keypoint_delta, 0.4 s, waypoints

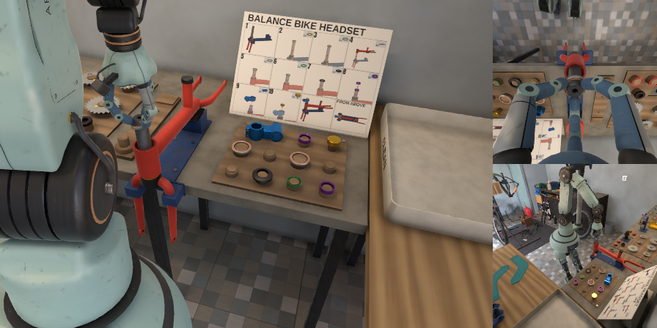R -200 401 596, 0 100 2, -71 -1 71, 27, tips 0 -22 146, 17 10 145, -20 11 146. Base. Camera 598, 2 66 75, 100 -4 0

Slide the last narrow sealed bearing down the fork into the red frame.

R499515501488500509512500485t500506498i496498500m508496498 B500500500
